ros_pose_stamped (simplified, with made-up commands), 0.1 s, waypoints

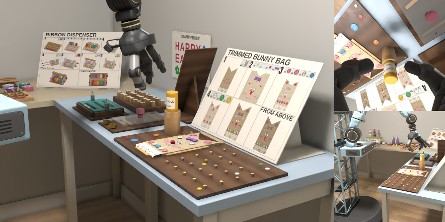R 642 53 160, 19 -13 -97, 81 58 8, 54, tips 0 -40 162, 30 124 157, 0 37 165, -30 124 157. Base. Camera -202 -1001 426, 64 72 -26, 75 -66 0
pose: {position: {x: 0.6418, y: 0.0533, z: 0.1597}, orientation: {x: 0.458, y: 0.881, z: -0.014, w: 0.116}}
gripper: {position: 0.0538}
thumb: {thumb_x: 0.0000, thumb_y: -0.0398, thumb_z: 0.1622}
index: {index_x: 0.0303, index_y: 0.1240, index_z: 0.1574}
middle: {middle_x: 0.0000, middle_y: 0.0374, middle_z: 0.1648}
ring: {ring_x: -0.0303, ring_y: 0.1244, ring_z: 0.1569}
base: {forward: 0.0000, left: 0.0000, turn_left: 0.000}

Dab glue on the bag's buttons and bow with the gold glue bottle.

pose: {position: {x: 0.6698, y: 0.0286, z: 0.1596}, orientation: {x: 0.303, y: 0.944, z: 0.005, w: 0.131}}
gripper: {position: 0.0532}
thumb: {thumb_x: 0.0000, thumb_y: -0.0399, thumb_z: 0.1629}
index: {index_x: 0.0303, index_y: 0.1236, index_z: 0.1578}
middle: {middle_x: 0.0000, middle_y: 0.0376, middle_z: 0.1649}
base: {forward: -0.0006, left: 0.0000, turn_left: 0.000}
